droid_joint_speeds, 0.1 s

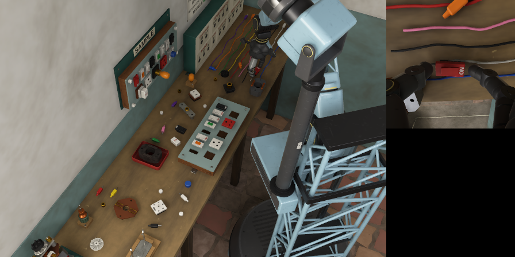R joints 2 39 3 107 -2 34 50, 701 -1 832, 0 1 -100, 66 -75 0, 57, tips 0 -41 175, 30 123 159, 0 39 178, -30 125 157. Torso joints 462. Camera -799 734 2347, 61 -17 -77, -26 -97 1

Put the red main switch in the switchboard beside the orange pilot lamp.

[0.00, 0.00, 0.00, 0.00, 0.00, 0.00, 0.00, 0.65, 0.000, 0.034, 0.009, 0.000, 0.000, 0.000, 0.000, -0.044, -0.004, 0.000, 0.000, 0.000, 0.000]
